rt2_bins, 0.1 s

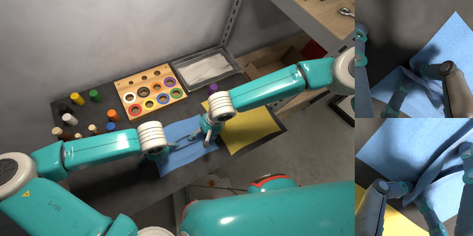R 360 70 10, 0 1 -100, 95 31 0, 1, tips 0 -10 120, 76 0 121, 0 5 118, -77 0 121. L 294 269 9, 1 -1 -100, 95 32 1, 1, tips 0 10 120, 78 0 121, 0 -5 118, -76 0 122. Base. Camera 157 237 642, 40 -8 -91, -12 -99 4

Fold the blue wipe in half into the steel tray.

0 128 128 130 128 128 128 255 128 128 128 128 128 128 128 128 128 128 128 128 128 129 130 128 128 128 255 128 128 128 128 128 128 128 128 128 128 128 128 128 128 128
